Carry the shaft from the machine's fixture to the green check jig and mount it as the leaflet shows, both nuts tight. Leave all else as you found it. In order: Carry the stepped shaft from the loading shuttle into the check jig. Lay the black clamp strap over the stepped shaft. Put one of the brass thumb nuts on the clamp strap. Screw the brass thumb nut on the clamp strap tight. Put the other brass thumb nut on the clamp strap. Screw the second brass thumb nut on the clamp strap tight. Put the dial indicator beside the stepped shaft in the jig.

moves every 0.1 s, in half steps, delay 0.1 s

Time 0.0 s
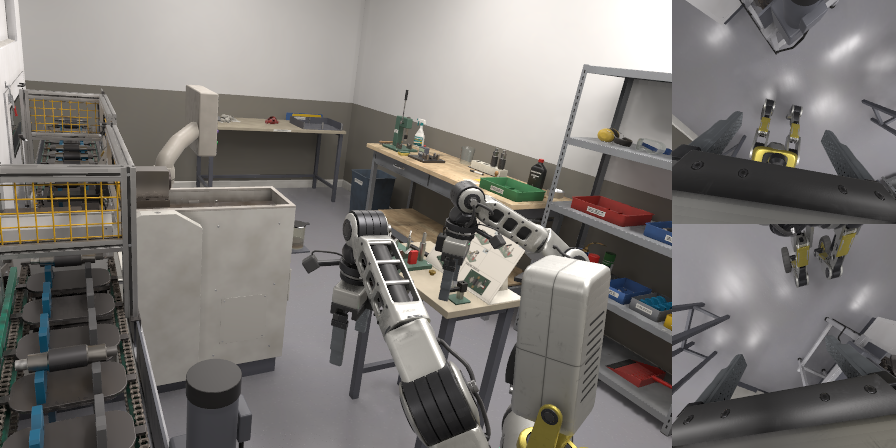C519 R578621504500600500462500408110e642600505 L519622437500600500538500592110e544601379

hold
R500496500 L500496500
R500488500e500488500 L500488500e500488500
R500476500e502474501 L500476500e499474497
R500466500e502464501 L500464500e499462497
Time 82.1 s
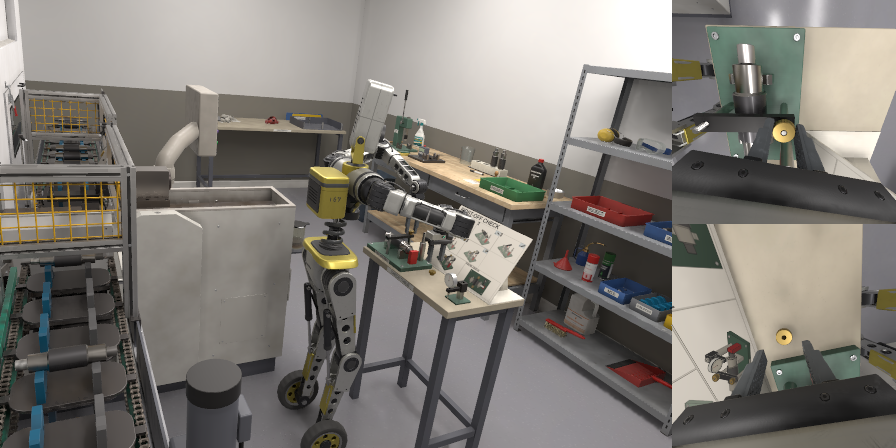C519 R629699737499600499411499455050e627634666 L608687782500600500600500504029e566604833

L501500498500612500500
L501500498500612500500
L501500498500612500500e503506499
L501500498500610500500
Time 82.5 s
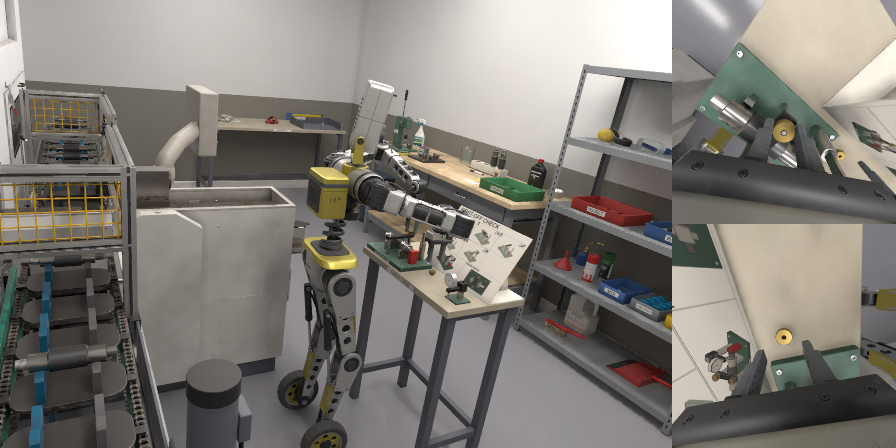C519 R630699737499600499411499455050e627634666 L608687782500600500569500427029e565605833

L501500498500610500500
L501500498500612500500
L501500498500612500500e500502500
L500500500500612500500
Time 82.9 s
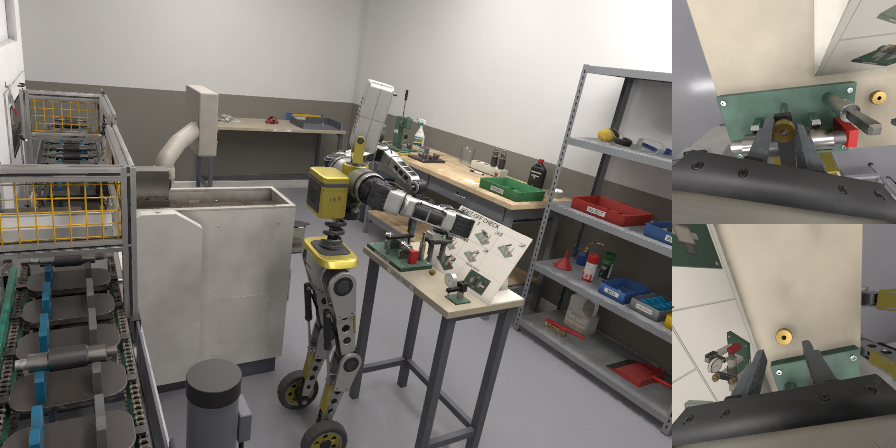C519 R629699737499600499411499455050e627634666 L608687782500600500491500400029e565607834

L500500500500600500500
L500500500500580500500
L500500500500552500500
L500500500500522500500
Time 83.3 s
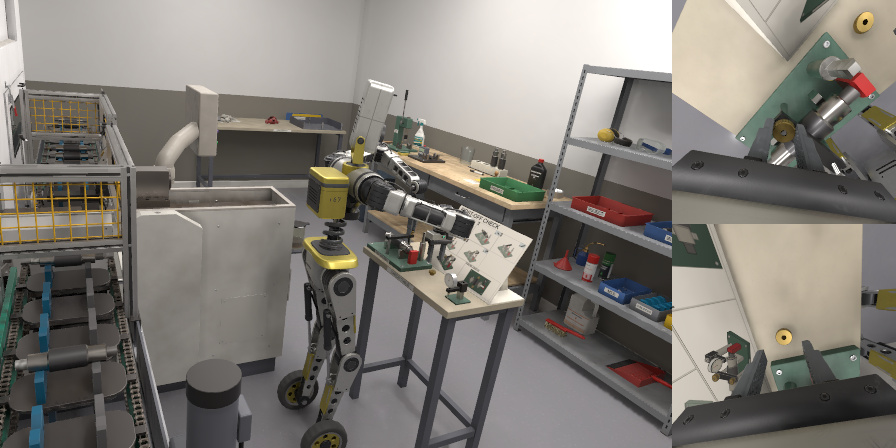C519 R629699737499600499411499455050e627634666 L608687782500600500436500423029e565608834

hold
hold
L500500500500500500514
L500500500500500500513
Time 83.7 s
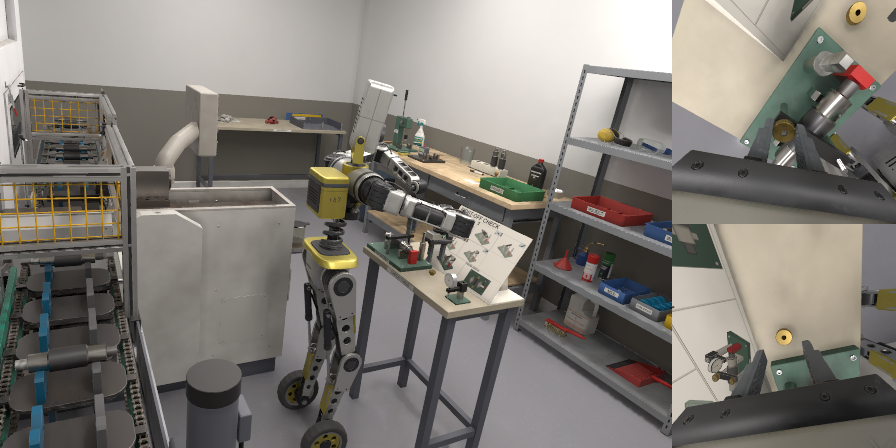C519 R630699737499600499411499455050e627634666 L608687782500600500435500424043e565608834

hold
hold
L500500500500496500500
L500500500500474500500
L500500500500448500500e503494495
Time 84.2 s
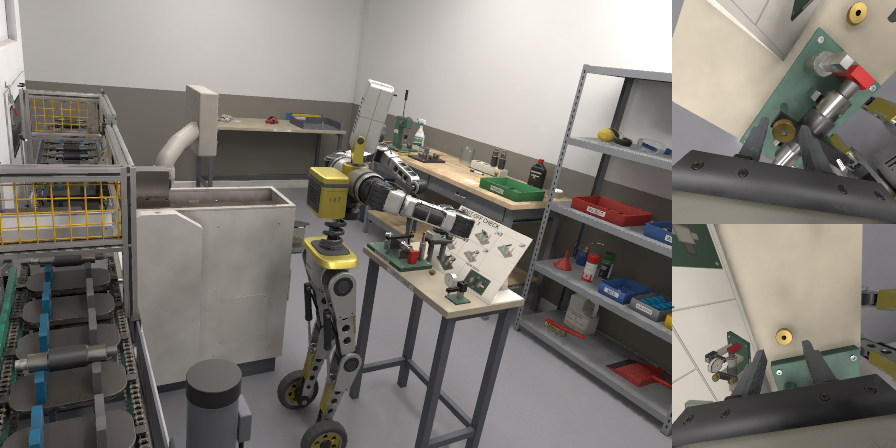C519 R630699737499600499411499455050e627634666 L608687782500600500437500422042e565608834

L500500500500420500500
L500500500500398500500
L500500500500390500500e503494495
L500500500500390500500
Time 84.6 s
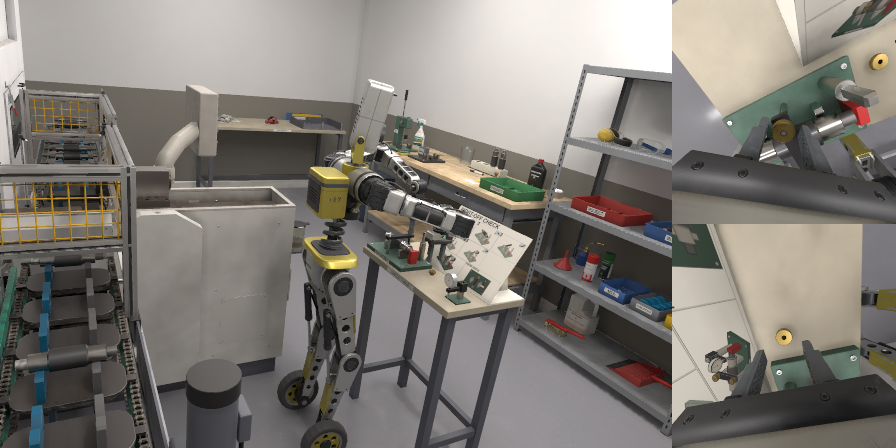C519 R630699737499600499411499455050e627634666 L608687782500600500497500400042e565607834

L500500500500390500500
L500500500500388500500e499488497
L500498500500388500500
L500498500500388500500
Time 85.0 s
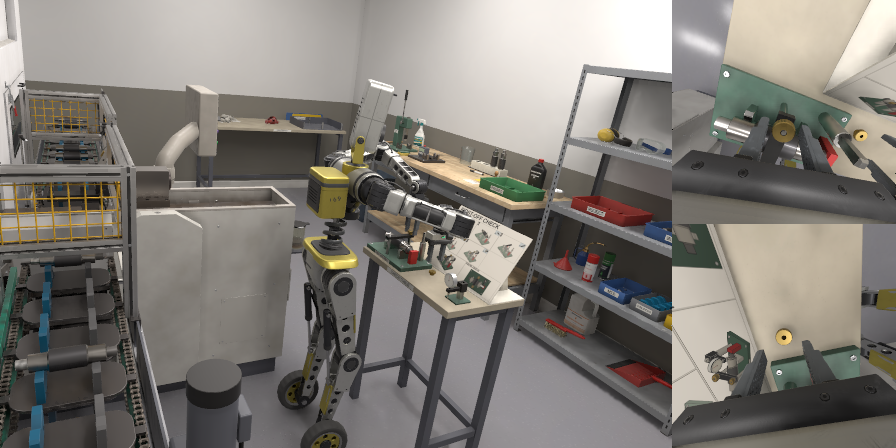C519 R629700737499600499411499455050e627634666 L608687782500600500573500432042e566605833

L500500500500390500500
L500500500500390500500e499488497
L500500500500388500500
L498500499500388500500
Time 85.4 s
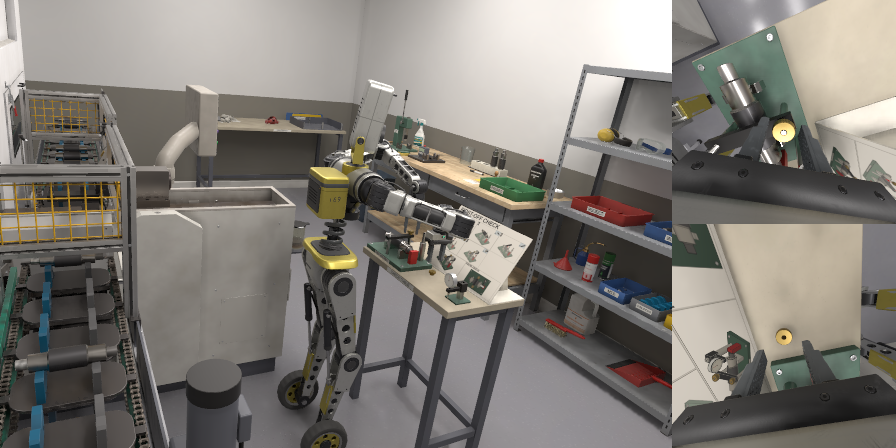C519 R630699737499600499411499455050e627634666 L608687782500600500600500509042e566603832

L500500500500390500500
L500500500500390500500e502488494
L500500500500388500500
L500500500500388500500
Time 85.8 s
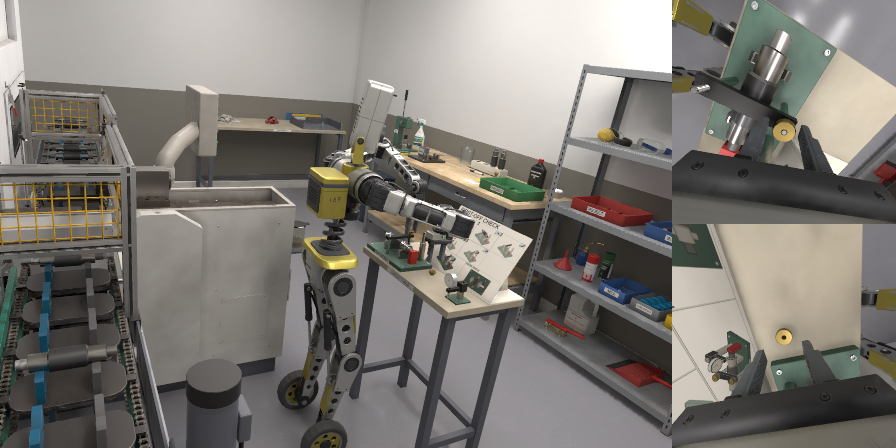C519 R630699737499600499411499455050e627634666 L608687782499600500559501581042e566601831

L500500500500390500500
L500500500500390500500e503486492
L500500500500388500500
L500500500500388500500
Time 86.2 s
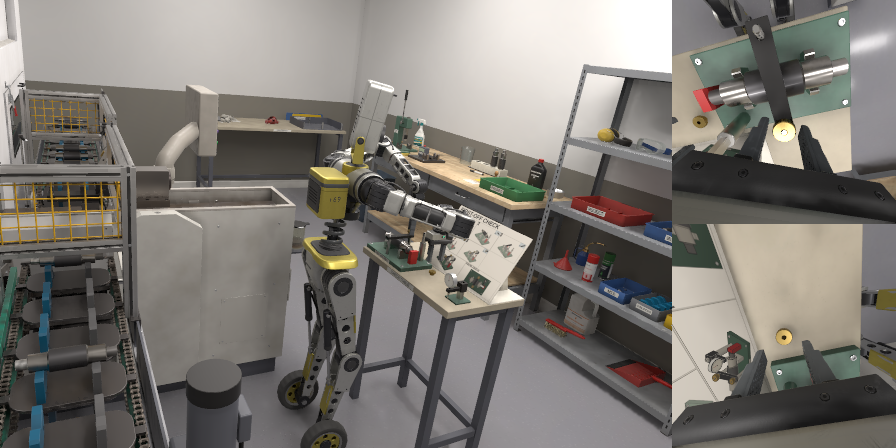C519 R630699737499600499411499455050e627634666 L608687782500600499479501598042e566599830

L500500500500390500500e502482489
L500500500500392500500
L500500500500410500500
L500500500500434500460
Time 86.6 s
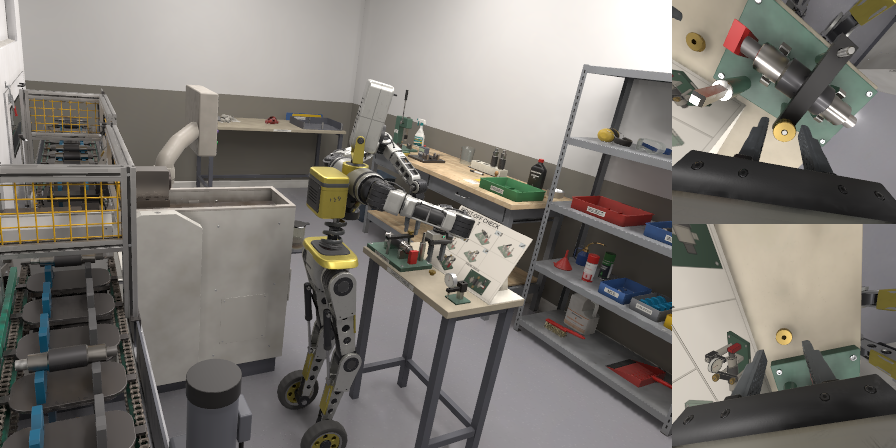C519 R629699736499600499411499455050e627634666 L608687782500600499414501551042e566595828

L500500500500464500460
L500500500500488500460
hold
hold
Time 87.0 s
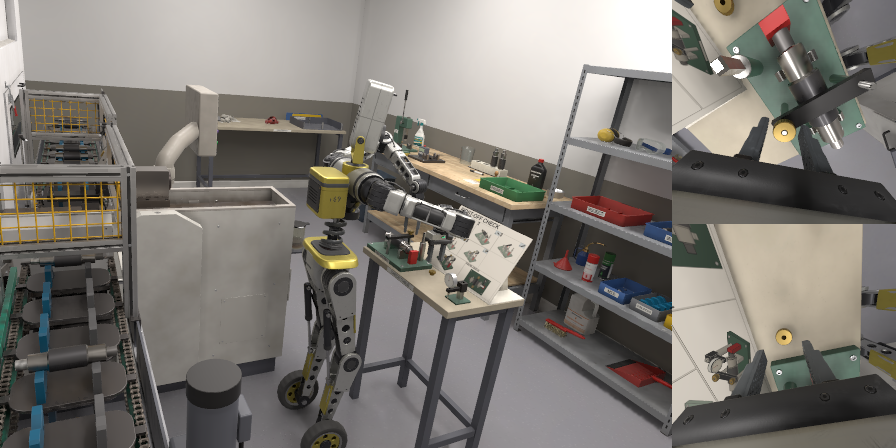C519 R629699737499600499411499455050e627634666 L608687782501600499405501530041e567595828

L501500498500500500471
L501500498500504500500
L501500498500526500500
L501500498500552500500
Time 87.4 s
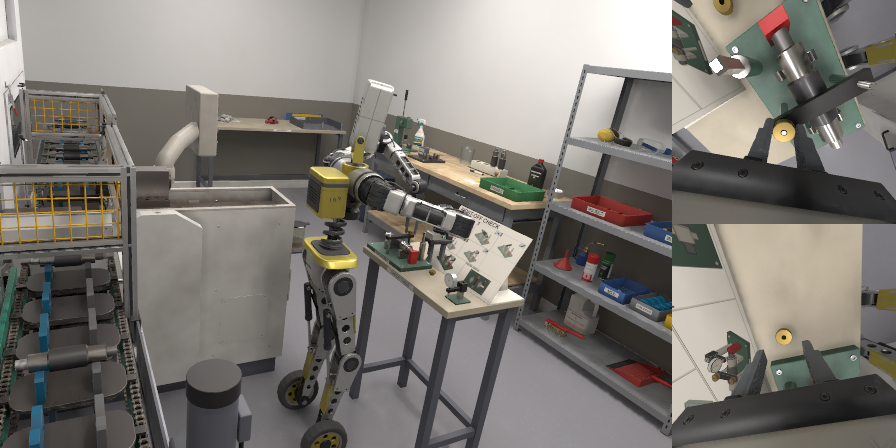C519 R629699737499600499411499455050e627634666 L608687782500600500406500534029e567595828

L501500498500580500500
L501500498500602500500
L501500498500612500500e499510504
L501500498500612500500
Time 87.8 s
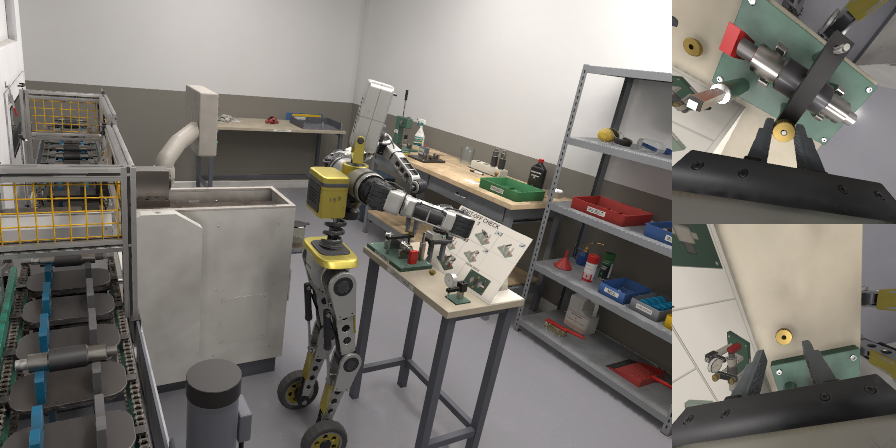C519 R629699737499600499411499455050e627634666 L608687782500600499445500583029e566598830

L501500498500612500500
L501500498500612500500
L501500498500612500500
L501500498500612500500e501508503
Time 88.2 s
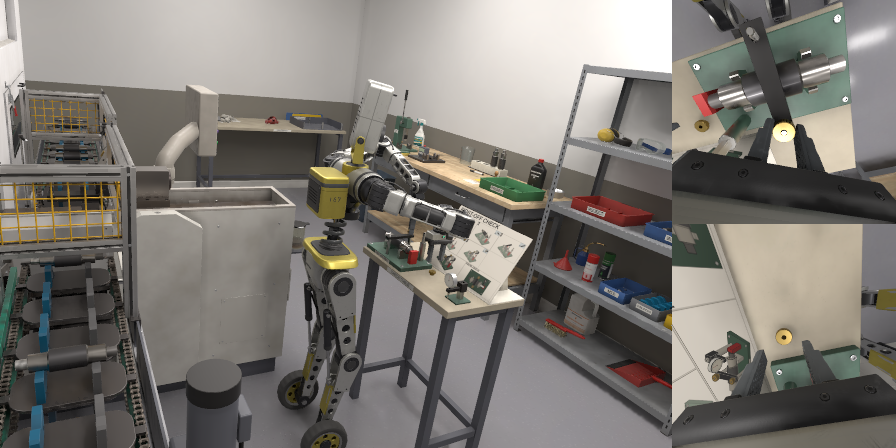C519 R629699737499600499411499455050e627634666 L608687782499600500526500597029e566601831

L501500498500612500500
L501500498500612500500
L501500498500612500500
L501500498500612500500e498504503
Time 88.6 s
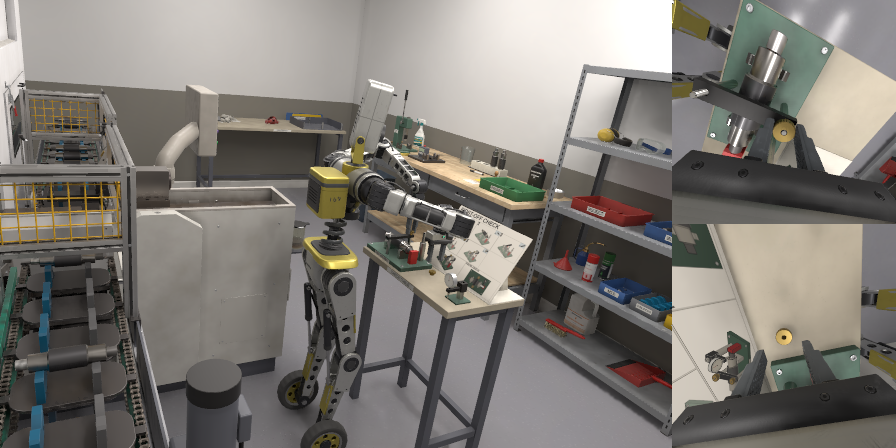C519 R630699737499600499411499455050e627634666 L608687782499600500589500545029e566604832

L501500498500612500500
L501500498500612500500
L501500498500612500500
L501500498500612500500e498502503
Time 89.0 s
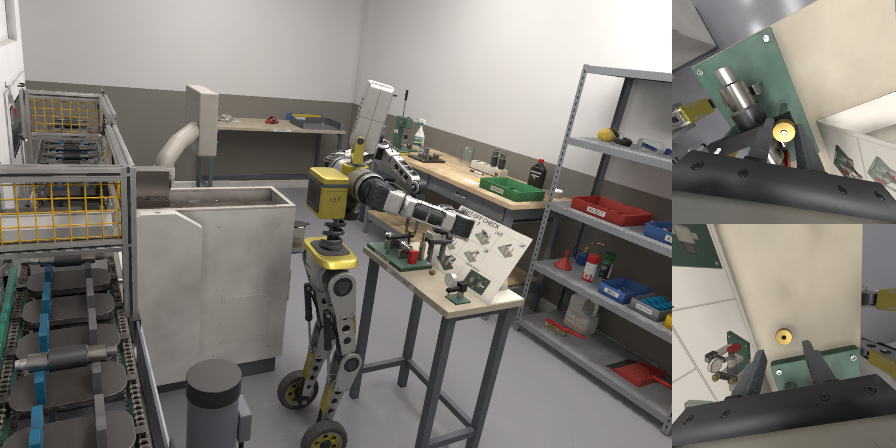C519 R629699737499600499411499455050e627634666 L608687782500600501593500462029e566605833

L501500498500612500500
L501500498500612500500
L501500498500612500500
L501500498500610500500e498502503
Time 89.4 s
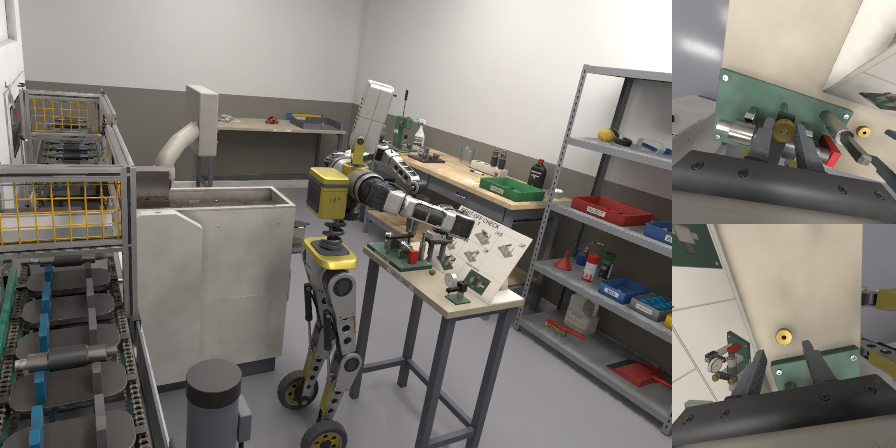C519 R629699737499600499411499455050e627634666 L608687782500600501533500406029e565607834

L501500498500610500500
L501500498500608500500
L501500498500590500500
L501500498500568500500
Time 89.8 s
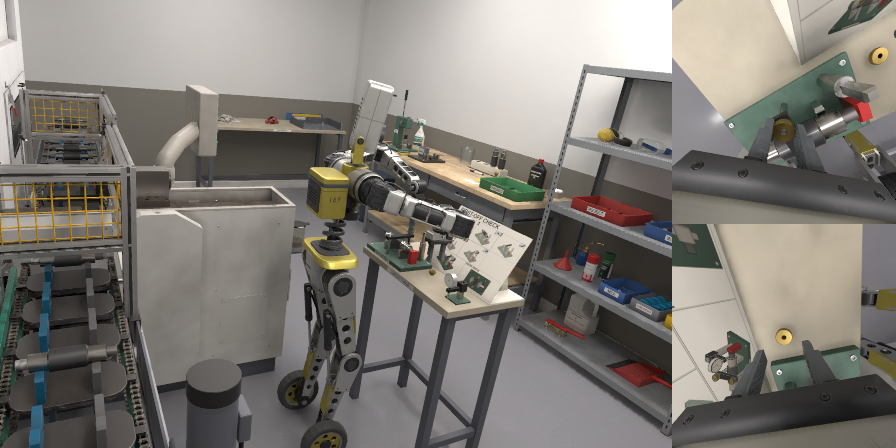C519 R629699737499600499411499455050e627634666 L608687782501600500454500411029e565608834

L501500498500538500500
hold
hold
L501500498500500500514
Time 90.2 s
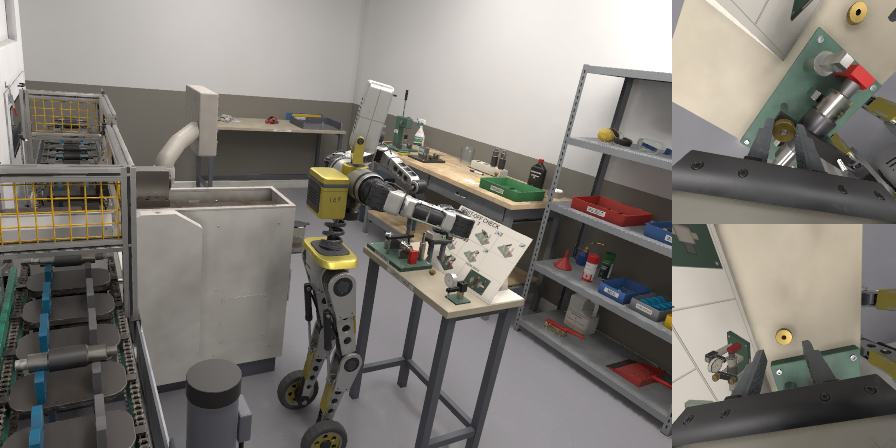C519 R629699737499600499411499455050e627634666 L608687782501600500434500424029e565608835

L501500498500500500513
hold
hold
L499500502500494500500
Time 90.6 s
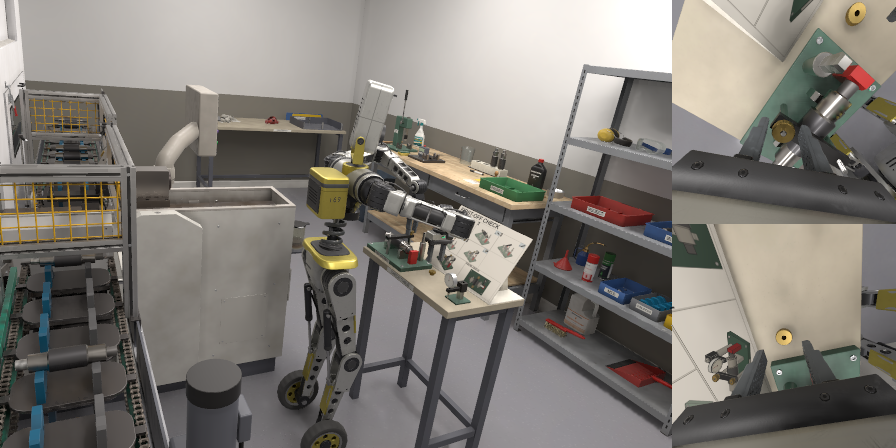C519 R630699736499600499411499455050e627634666 L608687782501600500434500425042e565609834

L499500502500474500500
L500500500500448500500e502492497
L500500500500420500500
L500500500500400500500
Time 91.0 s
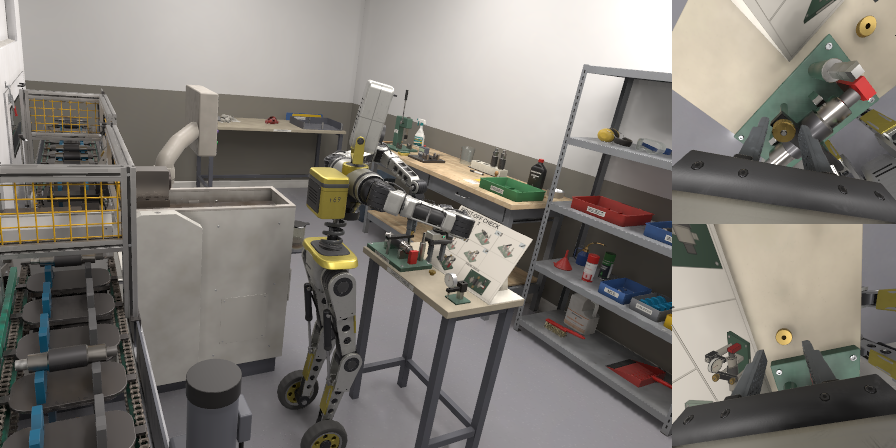C519 R630699737499600499411499455050e627634666 L608687782501600500458500409042e565607834

L500502500500390500500e503494495
L500500500500388500500
L500498500500388500500
L500500500500388500500e498490499
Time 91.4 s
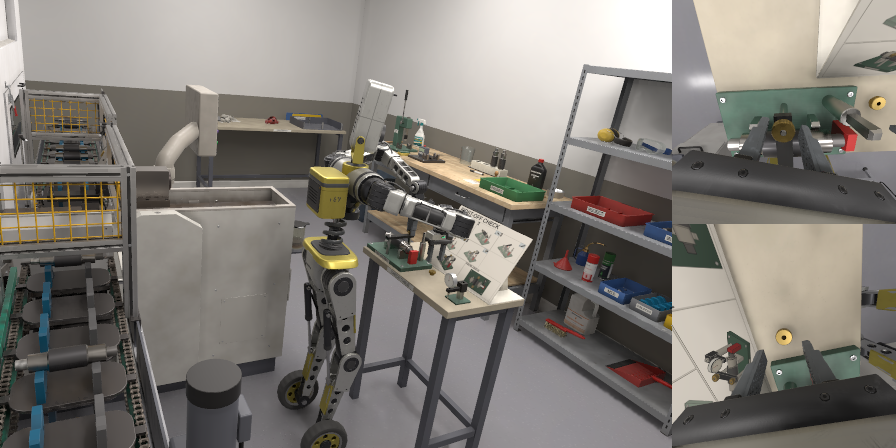C519 R630699736499600499411499455050e627634666 L608687782500600501538501408042e566606833

L500500500500390500500
L500500500500390500500
L500500500500388500500
L500500500498388499500e498486499
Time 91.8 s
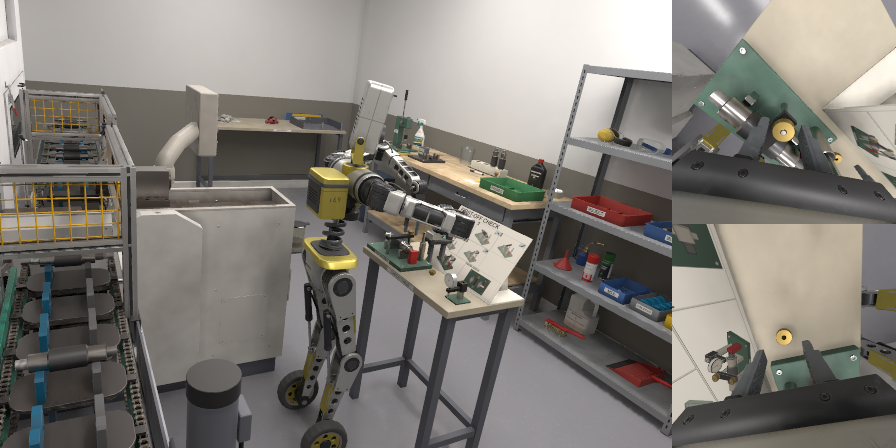C519 R630699737499600499411499455050e627634666 L608687782500600501595501468042e566605833

L500500500498390499500
L500500500500390500500
L500500500500388500500
L500500500500388500500
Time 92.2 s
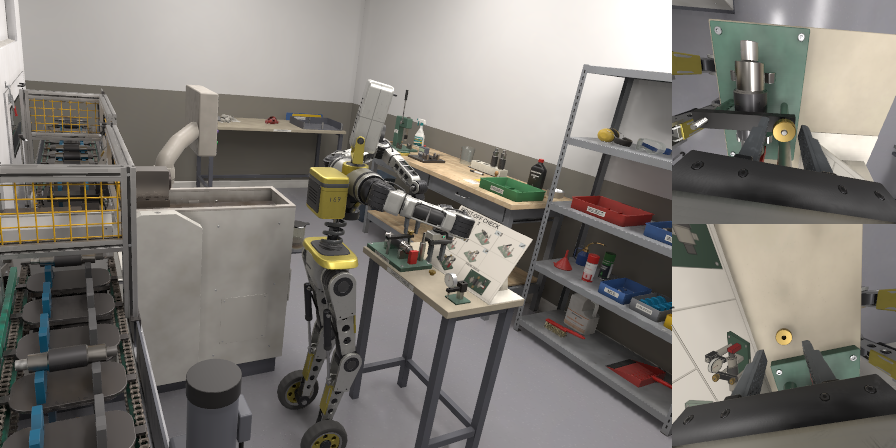C519 R630699736499600499411499455050e627634666 L608687782500600500587500549042e566603832

L500500500500390500500e502486494
L500500500500390500500
L500500500500388500500
L500500500500388500500
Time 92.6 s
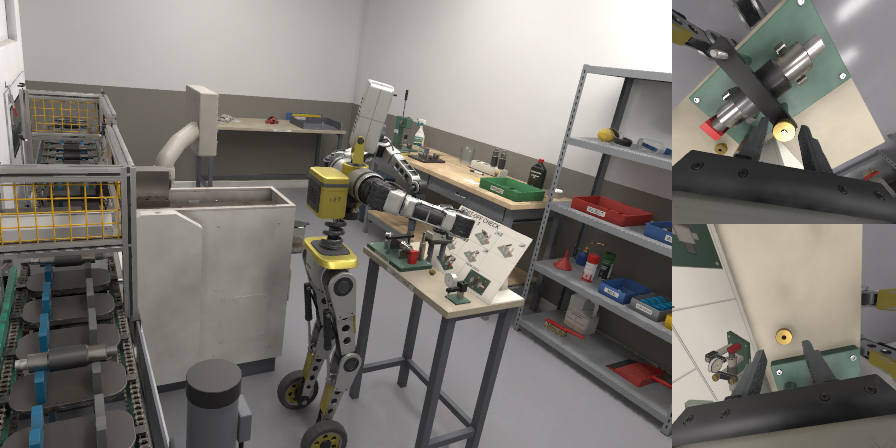C519 R629699736499600499411499455050e627634666 L608687782500600500521500598042e566601831

L500500500500390500500e501482491
L500500500500390500500
L500500500500388500500
L500500500500392500500
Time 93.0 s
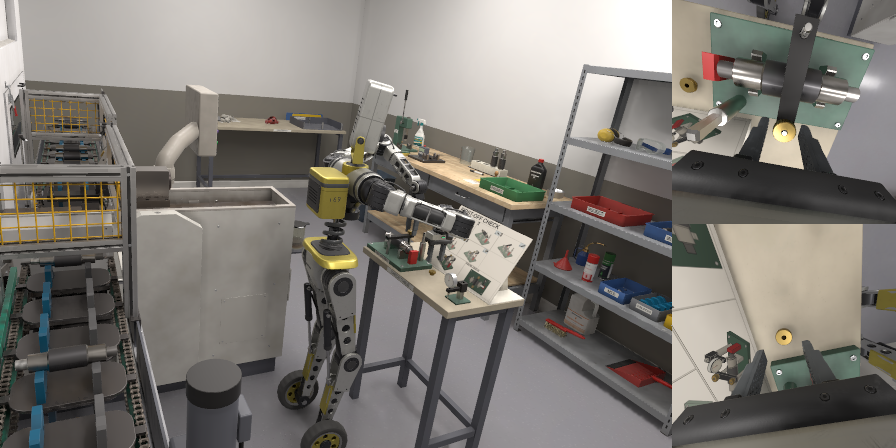C519 R629699736499600499411499455050e627634666 L608687782500600500441500581042e566597829

L500500500500410500500
L500498500500434500460
L500500500500464500460
L500500500500488500460
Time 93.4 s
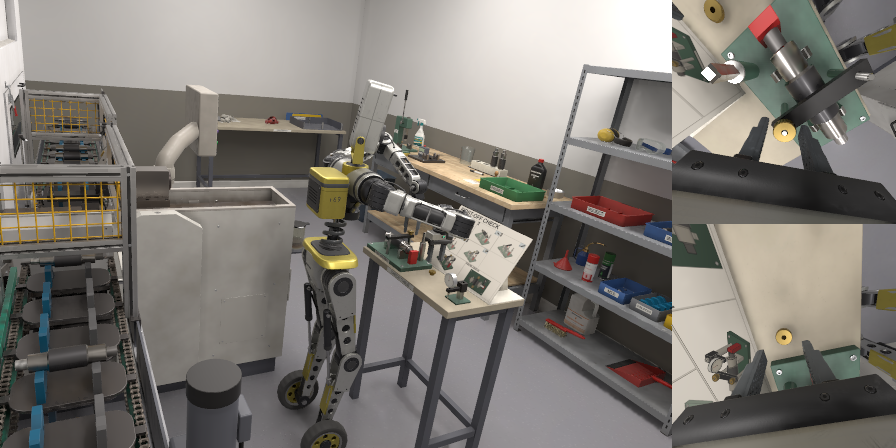C519 R629699737499600499411499455050e627634666 L608687782500600500405501533042e567596828

hold
L500500500
hold
L501500498500500500490
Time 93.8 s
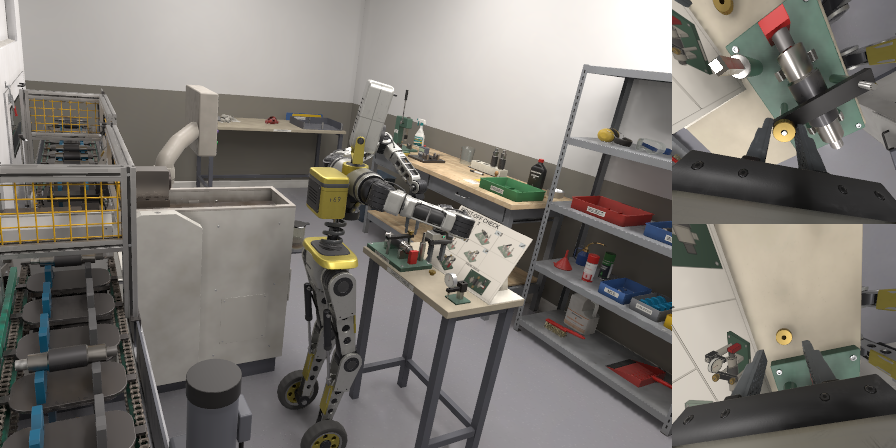C519 R629699737499600499411499455050e627634666 L608687782500600500405500530028e567596828

L501500498500500500490
L501500498500504500490
L501500498500526500500e500498500
L501500498500554500500
L501500498500582500500
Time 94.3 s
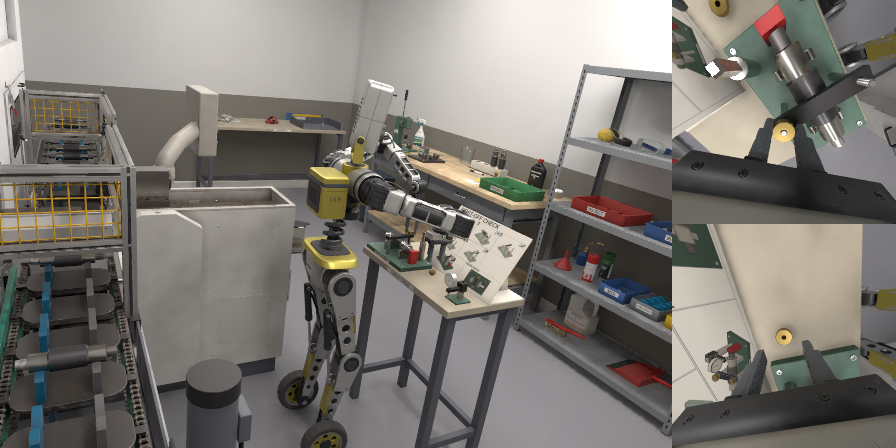C519 R629699737499600499411499455050e627634666 L608687782500600500410500543028e567596828

L501500498498600499500
L501500498498610499500
L501500498500612500500e498510506
L501500498500612500500
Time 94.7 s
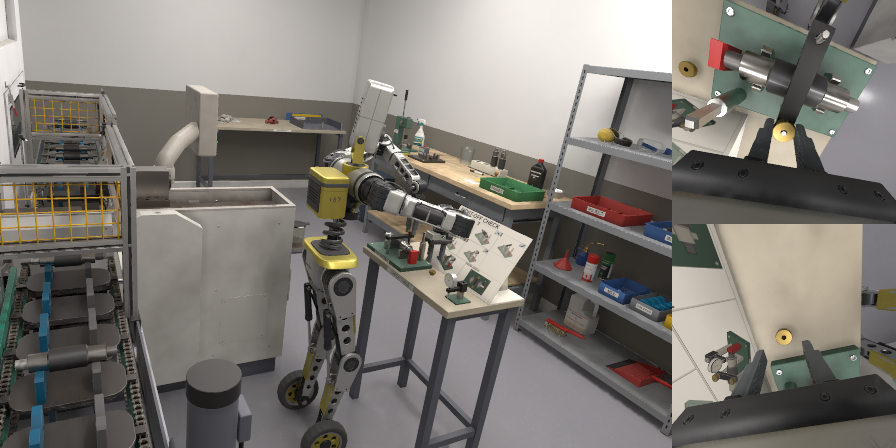C519 R629699737499600499411499455050e627634666 L608687782500600500464500593028e566599830

L501500498500612500500
L501500498500612500500
L501500498500612500500e501508503
L501500498500612500500
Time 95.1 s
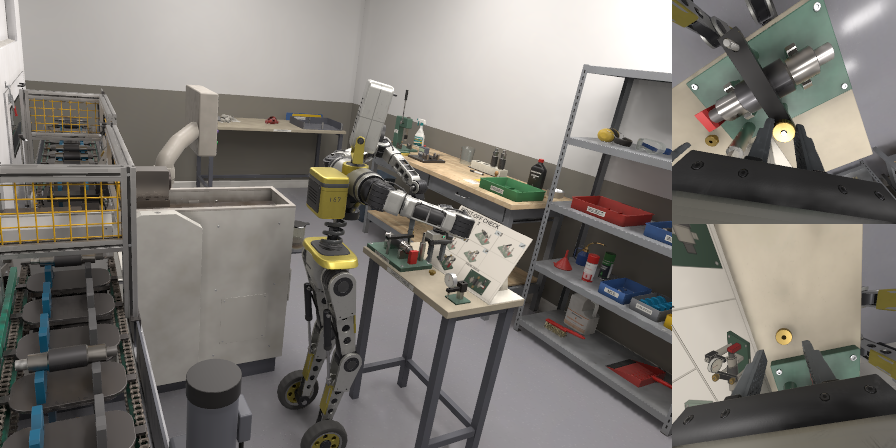C519 R629699737499600499411499455050e627634666 L608687782500600500546500589028e566602832

L501500498500612500500
L501500498500612500500
L501500498500612500500e499506502
L501500498500610500500
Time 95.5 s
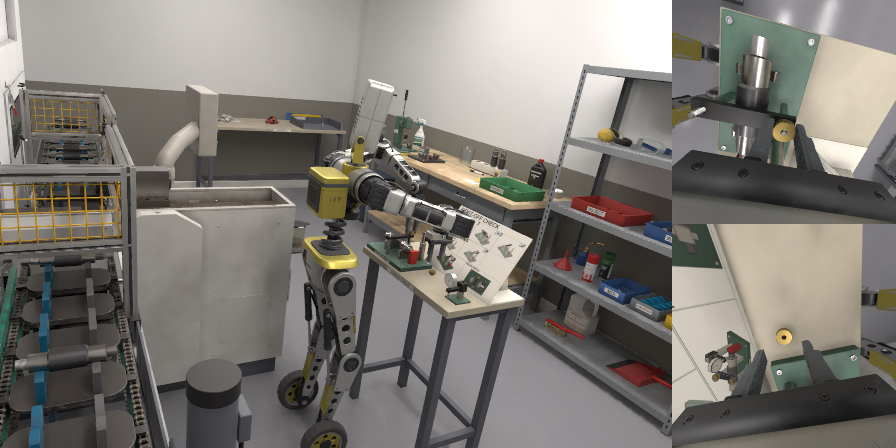C519 R629699737499600499411499455050e627634666 L608687782500600501597500524028e566604832

L501500498500610500500
L501500498499612502500
L501500498499612502500e502506501
L501500498500612500500
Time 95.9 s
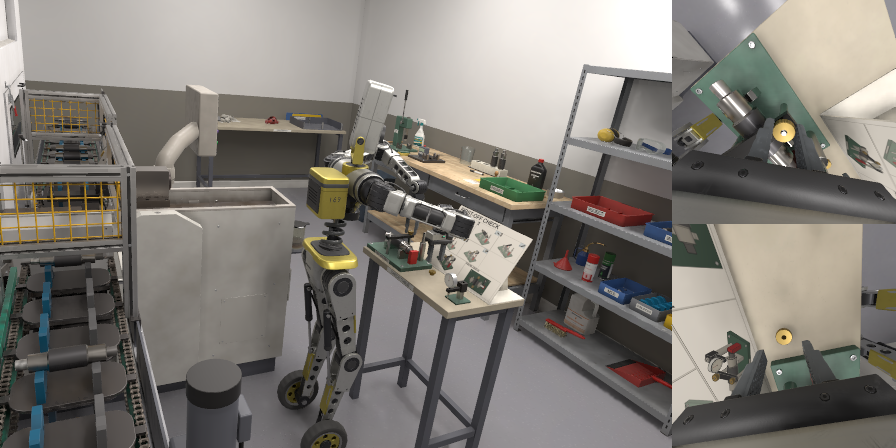C519 R629699737499600499411499455050e627634666 L608687782500600500583500444028e565606833

L501500498500612500500
L501500498500612500500
L501500498500612500500e500502500
L501500498500612500500
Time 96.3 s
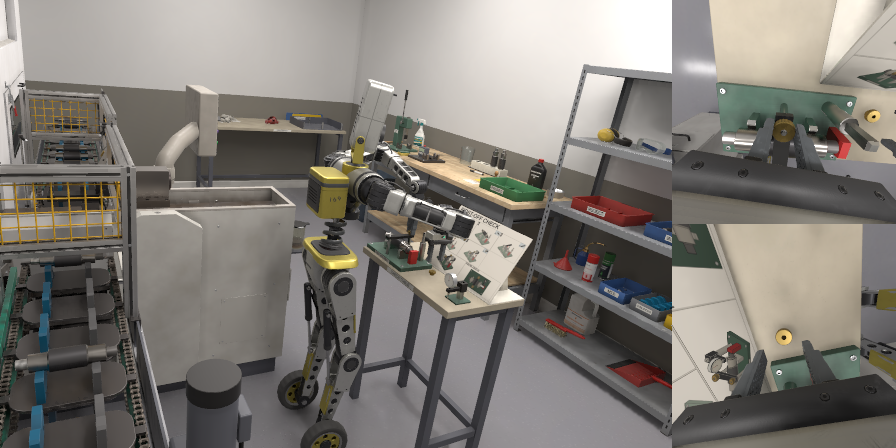C519 R629699737499600499411499455050e627634666 L608687782500600500512500401028e565607834

L500500500500608500500
L500500500500592500500
L498500499500570500500
L500502500500540500500
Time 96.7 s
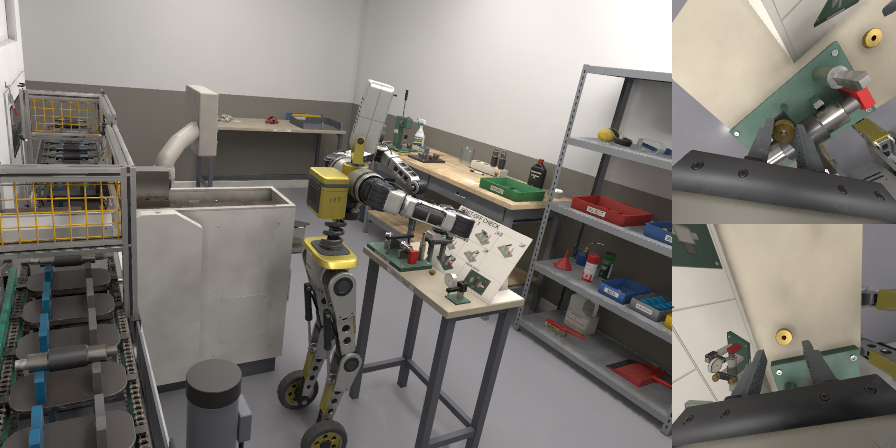C519 R629699737499600499411499455050e627634666 L608687782500600500444500417029e565609835

L500502500500516500500
hold
hold
R501524498501500498500 L500500500502500501516
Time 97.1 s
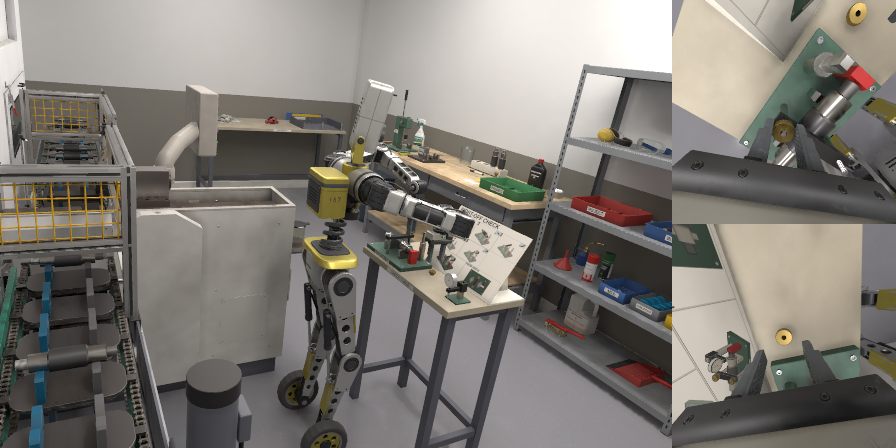C519 R629699737499600499411499455050e627634666 L608687782500600500435500424029e565609835

R501548498 L500498500502498501500
R501552498501498498500 L499478502500482500500
R500546500 L497458505501462498515e487466505
R498540499 L483452518501444498500
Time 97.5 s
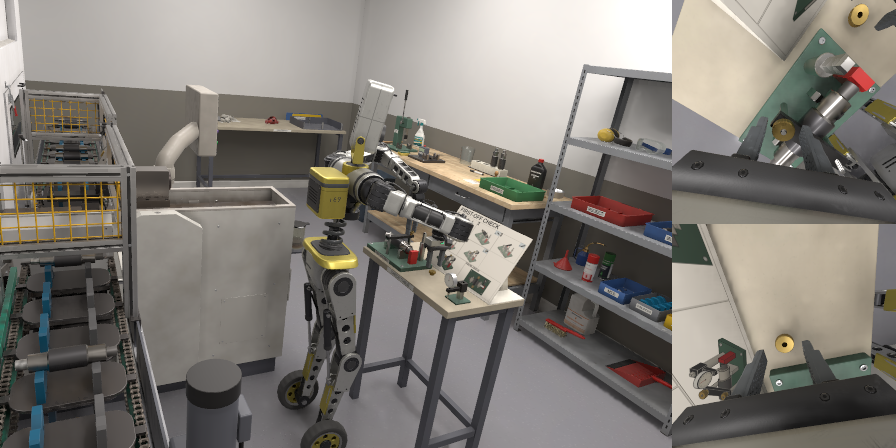C519 R630708736500600500411500454050e626639666 L608684782500600500443500418058e564605835

R500534500 L466456535500432500500
R500522500 L451464554499424502500
R500506500500500500460 L441470566500420500500
R498500499500500500460 L436472570500418500500e410486547
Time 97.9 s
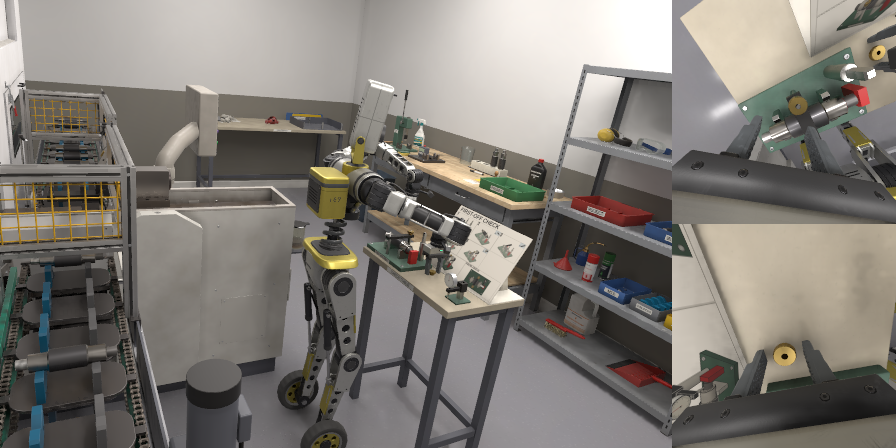C519 R630715736500600500411500454050e626641667 L600675791500600500492500400060e550601844

R500500500500500500460 L436474570500416500500e403490543
R500500500500500500490 L436474570499416502500e400498536
R500500500500500500490 L436474570499418502500
R500500500500500500490 L436474570500418500500
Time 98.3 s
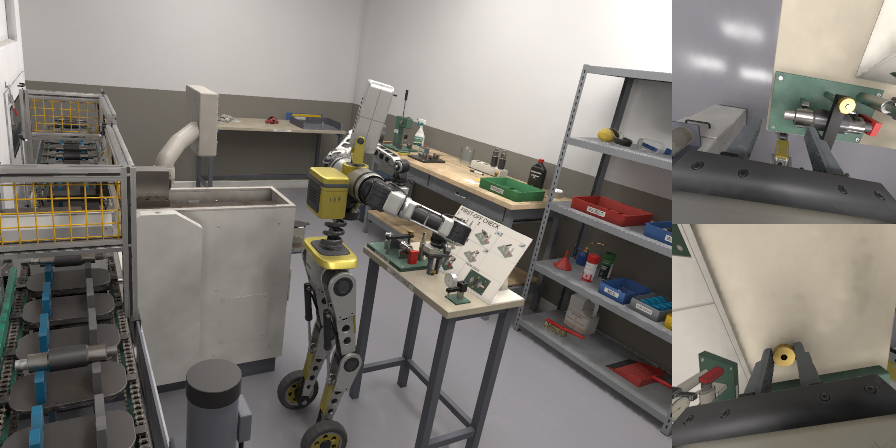C519 R630715736500600500411500454029e626641667 L586669806501600500553500415060e528600852

L436474570502418501500
L438474569501418503500
L441476566501422503500
L450480556502436501500
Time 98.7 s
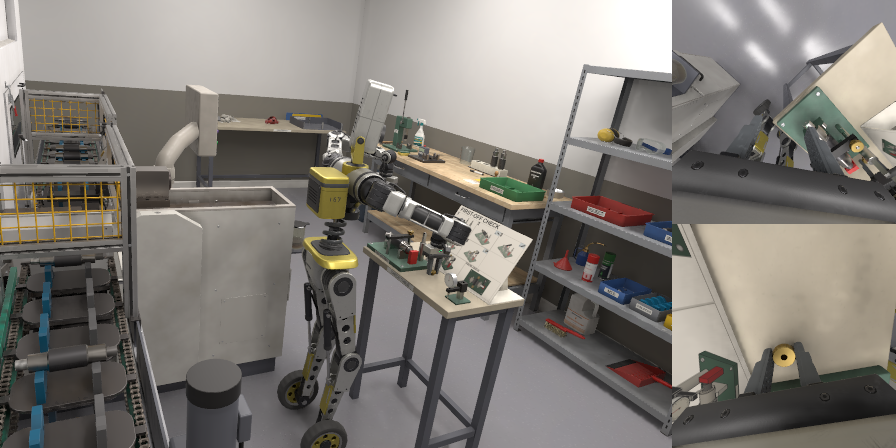C519 R630715736500600500411500454029e626641667 L572663821500600500592500462060e505608855

L465484541502454501500
L483492522502476501500
hold
hold
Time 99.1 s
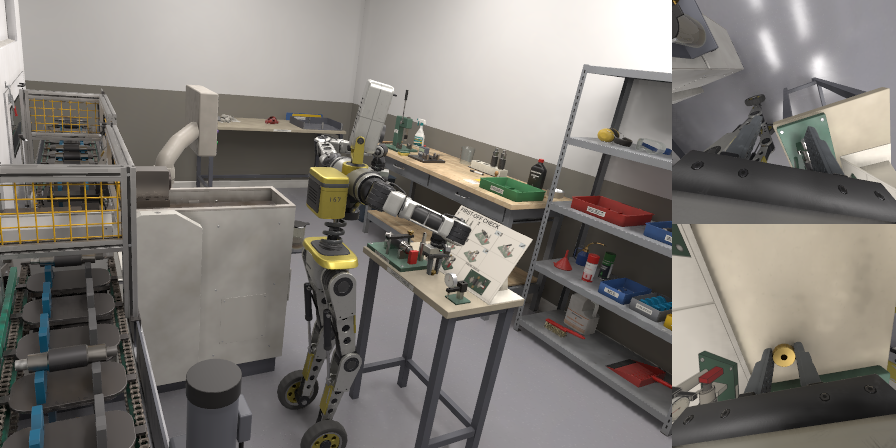C519 R630715736500600500411500454029e626641667 L565661829500600500599500490060e498612854

L500500500
R500496500
R499474502500498500500
R496446502500496500500
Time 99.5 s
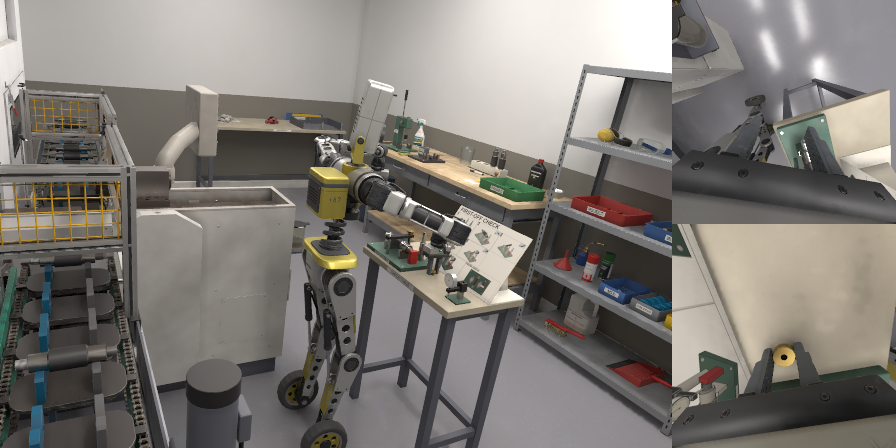C519 R630714736500600500411500454029e626640666 L565661829500600501599500490060e498612854

R491420506500486500500e511456495
R486400510500478500500
R484384513500472500500
R477380516499464502500
